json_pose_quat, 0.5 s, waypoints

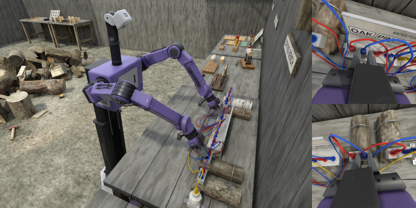R 697 -145 119, 62 7 -78, 12 -99 0, 23. L 679 304 86, 62 5 -78, 8 -100 0, 23. Base. Camera 822 -894 883, -41 74 -53, 88 47 -2
{"right": {"position": [0.697, -0.145, 0.119], "rotation": [0.018, -0.942, -0.059, -0.329], "gripper": 0.023}, "left": {"position": [0.679, 0.304, 0.086], "rotation": [0.014, -0.943, -0.037, -0.329], "gripper": 0.023}, "base": [0.000, 0.000, 0.000]}

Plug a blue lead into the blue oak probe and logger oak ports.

{"right": {"position": [0.608, -0.153, 0.204], "rotation": [0.019, -0.945, -0.058, -0.322], "gripper": 0.053}, "left": {"position": [0.591, 0.299, 0.171], "rotation": [0.013, -0.945, -0.041, -0.324], "gripper": 0.054}}
